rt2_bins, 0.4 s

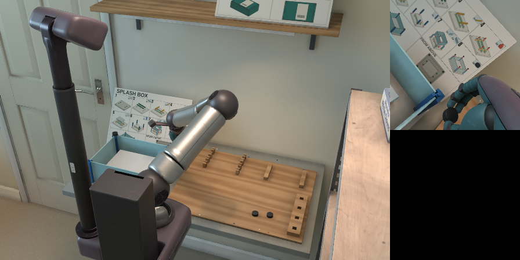R 604 151 159, 2 0 -100, 95 32 2, 19, tips 15 30 124, 24 64 125, 6 64 125, -10 43 56, -22 42 51. Base. Camera -816 -474 1202, 80 30 -53, 35 -94 -1

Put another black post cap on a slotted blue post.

0 136 147 128 126 129 130 244 128 128 128 128 128 128 128 128 128 128 128 128 128 128 128 128 128 128
